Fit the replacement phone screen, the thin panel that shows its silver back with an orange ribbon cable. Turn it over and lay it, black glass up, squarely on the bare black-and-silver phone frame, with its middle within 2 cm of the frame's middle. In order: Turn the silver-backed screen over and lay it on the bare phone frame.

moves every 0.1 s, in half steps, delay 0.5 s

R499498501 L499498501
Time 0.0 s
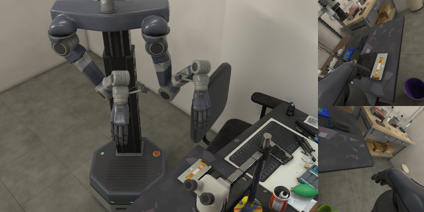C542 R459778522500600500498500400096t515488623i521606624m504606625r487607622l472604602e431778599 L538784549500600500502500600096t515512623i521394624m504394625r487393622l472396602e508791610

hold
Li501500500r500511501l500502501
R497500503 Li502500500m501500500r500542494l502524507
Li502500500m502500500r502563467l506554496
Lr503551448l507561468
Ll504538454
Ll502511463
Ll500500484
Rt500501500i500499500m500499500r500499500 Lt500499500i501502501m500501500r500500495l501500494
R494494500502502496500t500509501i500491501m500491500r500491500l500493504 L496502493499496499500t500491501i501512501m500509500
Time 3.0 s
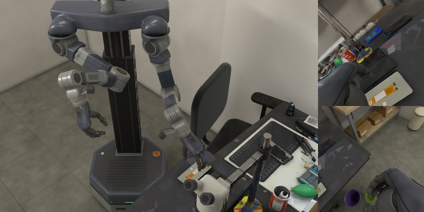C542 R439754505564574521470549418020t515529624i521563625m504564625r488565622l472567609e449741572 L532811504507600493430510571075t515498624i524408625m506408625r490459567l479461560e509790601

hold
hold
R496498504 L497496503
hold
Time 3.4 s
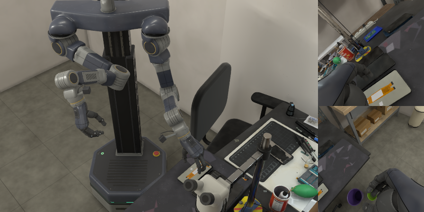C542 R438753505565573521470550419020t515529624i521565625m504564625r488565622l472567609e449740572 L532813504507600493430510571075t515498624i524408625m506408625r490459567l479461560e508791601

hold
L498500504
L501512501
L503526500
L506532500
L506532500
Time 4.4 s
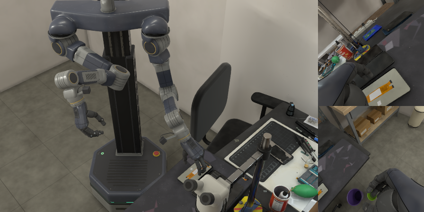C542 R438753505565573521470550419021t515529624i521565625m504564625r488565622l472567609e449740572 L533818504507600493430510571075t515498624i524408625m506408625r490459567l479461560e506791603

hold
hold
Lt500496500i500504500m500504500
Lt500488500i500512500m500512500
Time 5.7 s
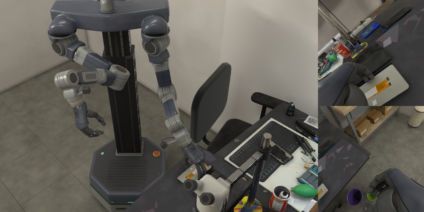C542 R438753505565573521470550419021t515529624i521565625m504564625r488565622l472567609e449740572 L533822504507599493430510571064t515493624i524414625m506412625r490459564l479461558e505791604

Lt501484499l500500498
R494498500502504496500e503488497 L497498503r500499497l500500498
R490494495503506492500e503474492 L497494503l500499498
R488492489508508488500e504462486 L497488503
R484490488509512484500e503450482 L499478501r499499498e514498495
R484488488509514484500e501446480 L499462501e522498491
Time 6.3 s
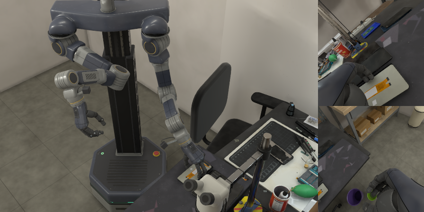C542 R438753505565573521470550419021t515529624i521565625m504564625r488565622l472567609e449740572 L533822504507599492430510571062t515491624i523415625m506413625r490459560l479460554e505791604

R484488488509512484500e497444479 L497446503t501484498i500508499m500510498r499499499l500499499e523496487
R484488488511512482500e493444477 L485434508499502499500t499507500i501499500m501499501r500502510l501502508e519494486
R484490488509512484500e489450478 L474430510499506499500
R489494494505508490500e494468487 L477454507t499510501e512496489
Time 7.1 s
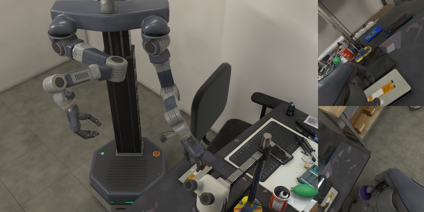C542 R434749499582555518471566431021t515529624i521565625m504564625r488565622l472567609e449721565 L531809505507599492431511572042t516479624i523422625m506422625r490460561l479460555e509789601

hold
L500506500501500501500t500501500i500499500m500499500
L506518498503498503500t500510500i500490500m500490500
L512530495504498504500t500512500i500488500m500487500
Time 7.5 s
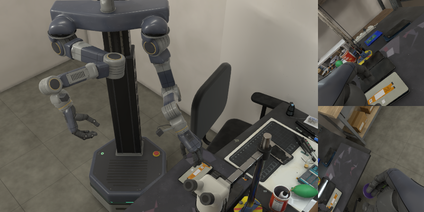C542 R433748499583553517471568432021t515529624i521565625m504564625r488565622l472567609e448719564 L529805505507599492432511573050t515486624i524420626m507421625r490460566l479461559e510790600

L515538492504496504500
L516540491504496504500
L515538492505496506500
L510528496505498503500
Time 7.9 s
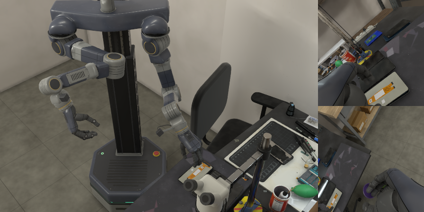C542 R433748498583552517471568432021t515529624i521565625m504564625r488565622l472567609e448719564 L530806505506600493432510573051t515487624i524420626m507420625r490460566l479461559e510790600

L506520498
L501518499501500501500
L499516501
L499512501
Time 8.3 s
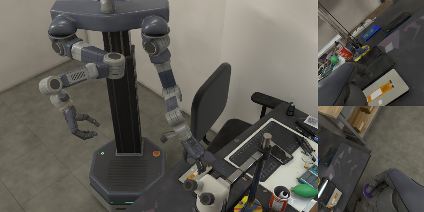C542 R433748498583552517471568432021t515529624i521565625m504564625r488565622l472567609e448719564 L532814503503600496430505571074t515497624i524409626m507408625r490460566l479461559e511789599

L498508504499500499500
L494504508496500496500
L490502509495500494500
L491502511493500493500
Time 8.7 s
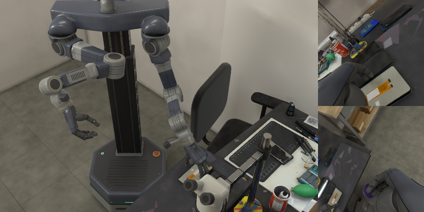C542 R433748498583552517471568432021t515529624i521565625m504564625r488565622l472567609e448719564 L534820502501600499429501571075t515498624i524409626m507408625r490460566l479461559e512789598

L492504509491502492500
hold
L496500504m499501500
Lt500501500
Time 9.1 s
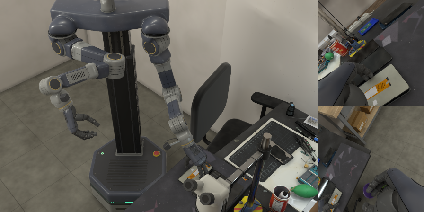C542 R433748498583552517471568432021t515529624i521565625m504564625r488565622l472567609e448719564 L534822503503600497429504571075t515498624i524408625m507408625r490460566l479461559e509790601

hold
Lt500496500i500504500m500504500
Lt500489500i500512500m500512500
Lt500493500i500506500m500508500
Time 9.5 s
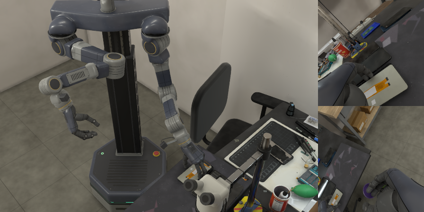C542 R433748499583552517471568432021t515529624i521565625m504564625r488565622l472567609e448719564 L533822504507599492430510571075t515497624i524408625m507407625r490460566l479461559e505791604

Li499500500m500501500
L499502501t501492500i500499500m500501500r500499498l500499498
Lt501491500r500500497l500500497
Lt500489500i500506500m500507500r500500497
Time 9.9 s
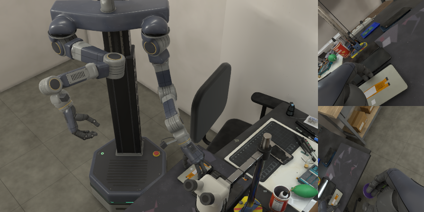C542 R433748498583552517471568432021t515529624i521565625m504564625r488565622l472567609e448719564 L533822504506600493430510571073t515497624i524409625m506408625r490460566l479461559e505791604

Lt500489500i500507500m500509499r500500497l501500498
Lt500488499m500510499r500500497l501499498
Lt500486499i499507500r500500497l501499498
R497498500500502497500 L500498503t500484499m500510499r500500497l500500498
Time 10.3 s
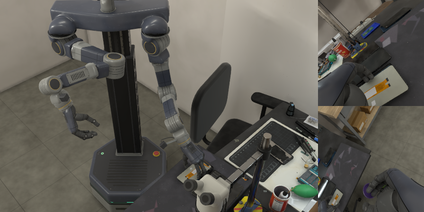C542 R433748499583552517471568432021t515529624i521565625m504564625r488565622l472567609e448719564 L533822504507599492430510571064t515492624i523414626m506413625r490460565l479461559e505791604

R495496497503504495500e495480491 L500496503i499508500m500511499l500500498
R489494494506506492500e491468487 L499488501r500499497l500500498e503498497
R488492492506508489500e487468485 L499478501e516498494
R488492492508508488500e487472485 L499462501
R488490492508508488500e483468483 L497446503r500499499l500499499
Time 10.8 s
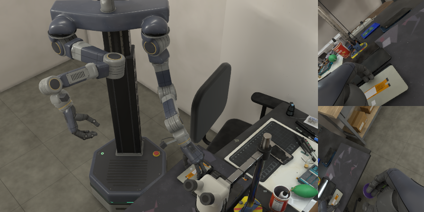C542 R433748498584552517471568432021t515529624i521565625m504564625r488565622l472567609e448719564 L533822504507599492430510571062t515491624i524415626m506413625r490460560l479460555e505791604

R489492494508510488500e485472486 L484434506500504500500
R488492492508510488500e485476486 L471426510499506499500
R488492492508508488500e480472483 L451422514497510497500r499499499l500499499
R488492492506508489500e481476485 L429424520497516497500
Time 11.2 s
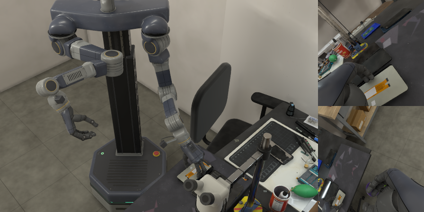C542 R432747497587547515473572436021t515529624i521565625m504564625r488565622l472567609e447714562 L533820504507600493430510571062t514491624i524416626m506413626r490459558l479460553e506791603

R489490491506510489500e484478488 L419428523497518497500
R489492491508510488500e480476486 L416432523497518497500
R488492492508508488500e480480486 L416434523496518498500
R489492491506508486500 L416436523495520497500
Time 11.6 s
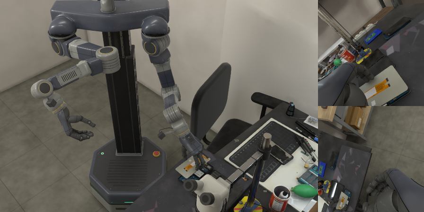C542 R430745494593536511476579443021t515529624i521565625m504564625r488565622l472567609e442706558 L529805505507599491432511573062t514491624i524416626m506413626r490458557l478459552e510790600

R491492492506508486500 L415434519496520496500
R489492494506508489500 L417432515496520496500
R491492492506508489500 L419428505496522498500
R491492492508510488500 L422426494496524498500
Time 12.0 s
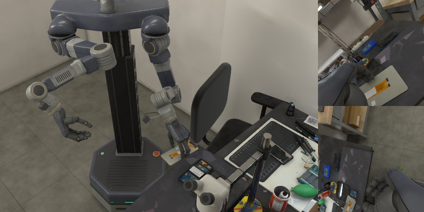C542 R428743492596528507479583449021t515529624i521565625m504564625r488565622l472567609e440702556 L513791509508599488442514580062t514491624i524416626m506413626r490458556l478458551e511789598

R492492491508510488500 L429422480495526497500
R496492493508508488500 L437420468493526495500e498438398
R509492492506508489500 L446422454493526495500e495434410
R523492493505508490500 L455424443495526497500e492436424
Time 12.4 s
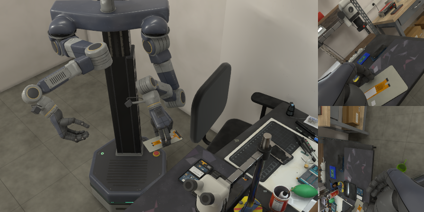C542 R426741489598518502485588455021t515529624i521565625m504564625r488565622l472567609e435699553 L493775513509598483457519588062t514491624i524416626m506413626r490458556l478458551e516784581

R537494497503504495500e516504512 L464424438495526497500
R544496501e523510517 L468426437495526497500
R542496503e526518517 L472438444495522497500
R537496502e522516515 L477450456493516498500
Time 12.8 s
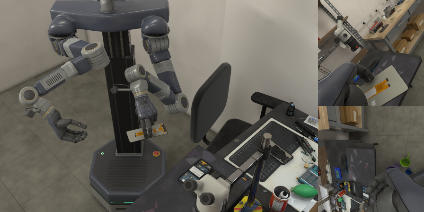C542 R425739486600508496491592462021t515529624i521565625m504564625r488565622l472567609e433698552 L478758507508597477475524594062t514491624i524416626m506413626r490458556l478458551e515771559

R548496503e526518520 L483464469494512500500t502483499m500511498r500499500
R562494501e531522526 L488474481497508500500
R571496501 L495486491497504500500
R568496501e527518527 L499496499
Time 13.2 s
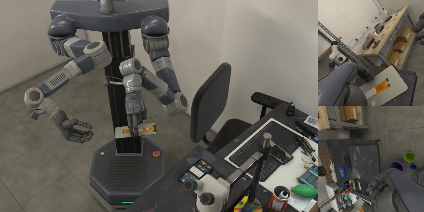C542 R433738485600505493493593464021t515529624i521565625m504564625r488565622l472567609e438699556 L470742493506596473494528596062t514491624i524416626m506413626r490458556l478458551e513758547

R555496502
R541496501
R520496501
hold
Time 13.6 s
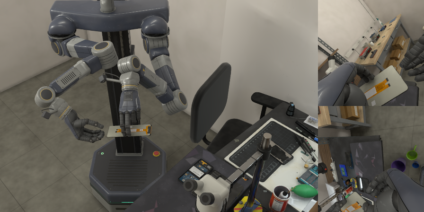C542 R445737485600505493492593464021t515529624i521565625m504564625r488565622l472567609e445703562 L467735486504595470502530595062t515491625i524416626m506413626r490457556l478458551e512753544

hold
hold
hold
R500500500503500500500t500504500i500496500m500495500r500495500l500495500
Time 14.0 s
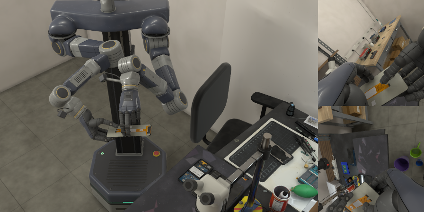C542 R457737485600505493493593464021t515529624i521565625m504564625r488565622l472567609e448704566 L467735486504595469502531595062t515491625i523416626m506413626r490457556l478458551e512754544

R501502499
Ri500495500m500494500r500494500l500495500
Rt500503500i500495500m500494499r500494500l500495500 Lt500483499
Rt500503500i500495500m500494499r500494500l500495500
Rt500503500i500495500m500495500r500494500l500495500
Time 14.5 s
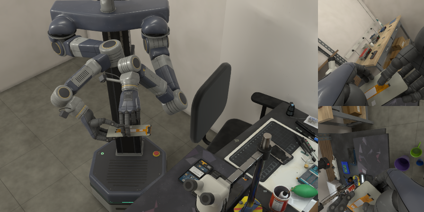C542 R457737484600505493492593464019t515530624i521564625m504564626r488564622l472566609e448704566 L467735486504595469502531595062t515491625i523416626m506413626r490457556l478458551e512754544

Rt500503500i500495500m500496500r500495500l500495500
Rt500504500i500495500m500496500l501495500
Rt500504500i500499500
Rt500504500
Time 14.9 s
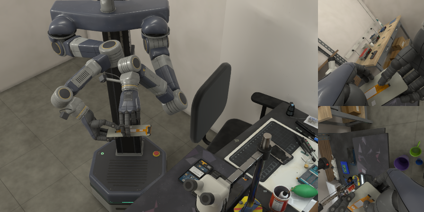C542 R457737484600506493492593465007t515534624i521558625m504556625r487556622l472559609e448704565 L467735486504595469502531595062t514491625i523416626m506413626r490457556l478458551e512754544

Rt500504499i500496499r500496500l500496500
Rt501511496i499491497m500497498
Rt502518492i499487495m500495497
Rt502519492i499487495m501494497
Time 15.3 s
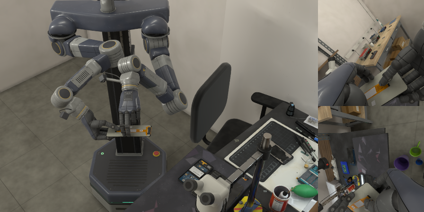C542 R457737484600506493492593465000t515537624i521554626m504551625r487551622l472554609e448704565 L467735486504595469502531595062t514491625i523416626m506413626r490457556l478458551e512754544

Rt502519492i499487495r501496498 Lt501487499i500505499m500508498
Lt500496500i500502500m500503500
Rt501519492 Lt500501500i500499500m500499500
Lt500502500i500498500m500498500
